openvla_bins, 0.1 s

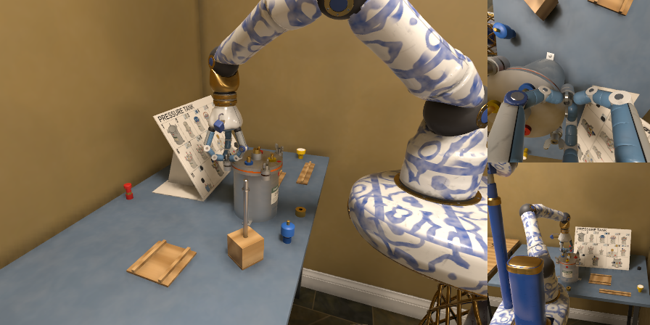R -46 -8 760, 1 93 37, -81 -21 55, 14, tips 0 -18 133, 14 9 133, -6 9 134. Base. Camera 453, 0 -93 -38

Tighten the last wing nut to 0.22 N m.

128 127 128 129 165 143 0 128 133 124 122 125 123 135 124 122 128 128 128
